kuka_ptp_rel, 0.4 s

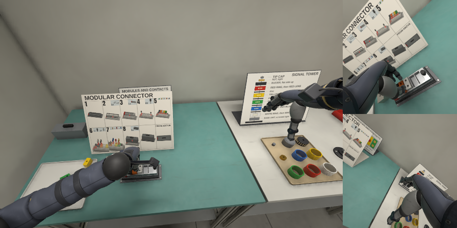R joints 19 123 -17 132 93 -43 41, 408 -365 337, 0 0 -100, 100 0 0, 96, tips 15 -12 123, 21 106 124, 4 106 125, -13 107 122, -28 104 102. L joints 35 37 -63 124 14 -89 67, 448 104 78, 0 0 -100, -100 3 0, 7, tips 15 -31 124, 16 -62 125, 6 -43 75, -10 -40 66, -21 -39 59. Torso joints 737. Base. Head -6 43. Camera 133 -9 654, 73 -7 -68, -10 -99 0

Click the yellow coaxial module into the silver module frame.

R: PTP_REL {A1 0.23, A2 -0.05, A3 -0.30, A4 -0.11, A5 0.15, A6 0.05, A7 -0.32}
L: PTP_REL {A1 0.93, A2 14.06, A3 4.99, A4 0.21, A5 11.07, A6 12.48, A7 -7.56}
L: GRIP(28.1)
L: SET_thumb({thumb_x -0.1, thumb_y 10.2, thumb_z 0.0})
L: SET_index({index_x -0.2, index_y -11.2, index_z 0.0})
